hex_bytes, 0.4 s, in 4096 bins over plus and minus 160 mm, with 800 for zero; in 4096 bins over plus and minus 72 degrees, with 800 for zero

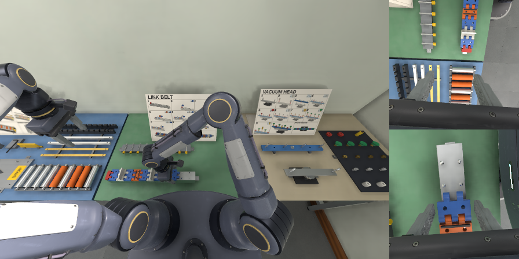R -105 671 218, 25 97 0, 0 0 -100, 67. L -437 400 274, 0 100 0, -4 0 -100, 67. Base. Head 0 53. Camera 740, 0 80 60, 100 0 0

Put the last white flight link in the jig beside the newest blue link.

8AC7C27007E27F486E64C80080080080080080064E800800800800800
